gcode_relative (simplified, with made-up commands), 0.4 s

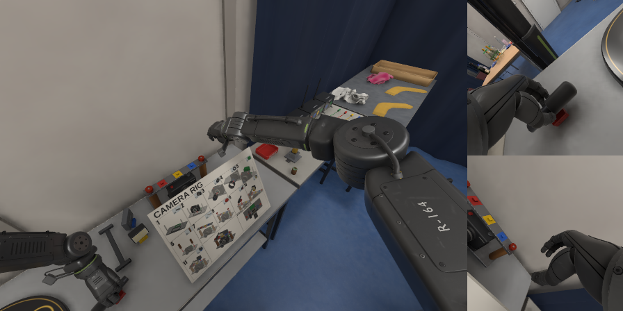R 661 124 1104, 36 0 -93, 55 81 21, 40, tips 13 13 105, 20 66 105, 5 66 106, -8 34 56, -18 33 50. L 210 394 845, 0 0 -100, 57 82 0, 20, tips 12 -22 104, 20 -57 105, 5 -51 104, -8 -34 52, -17 -33 47. Base. Camera 136 12 1553, 71 8 -70, 11 -99 0

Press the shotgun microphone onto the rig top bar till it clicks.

T2 G91 G1 X-0.1 Y-0.1 Z1.1 A0.0 B0.0 C0.0 S4.3
T2 M100 (thumb) 0.7 -3.2 -0.8
T2 M100 (index) 0.0 2.6 -0.6
T2 M100 (middle) -0.8 2.5 -0.8
T2 M100 (ring) 0.1 0.1 -1.9
T2 M100 (little) -0.5 -0.1 -2.2
